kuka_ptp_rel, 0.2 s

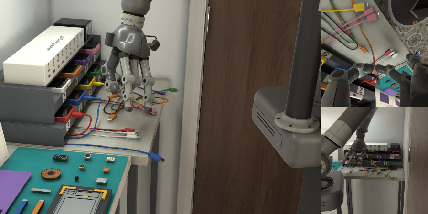R joints -11 42 66 109 -48 56 -133, 259 496 935, -17 20 -97, -88 -47 6, 4, tips 0 -15 159, 30 94 176, 0 12 161, -30 94 177. Torso joints 708. Base. Camera -944 607 1415, 90 -17 -39, -17 -99 4

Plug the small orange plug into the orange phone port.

PTP_REL {A1 -0.79, A2 -3.86, A3 -3.39, A4 -0.95, A5 2.26, A6 -4.47, A7 15.21}
GRIP(0.0)
